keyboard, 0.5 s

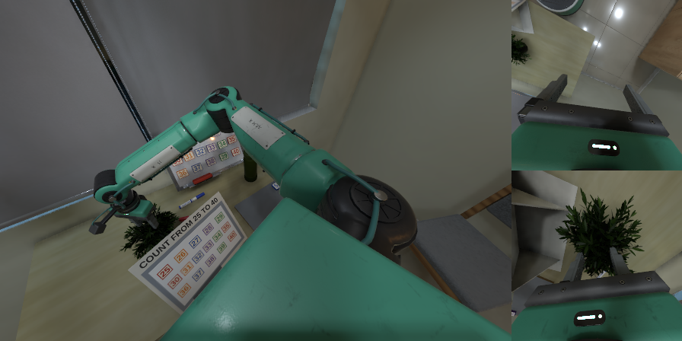R -383 564 291, 0 100 0, -99 0 12, 50. L -662 185 -175, 0 100 0, -64 0 -77, 110. Base. Head -50 45. Camera 1489, 0 71 70, 100 0 0

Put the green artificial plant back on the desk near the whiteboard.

R> f12
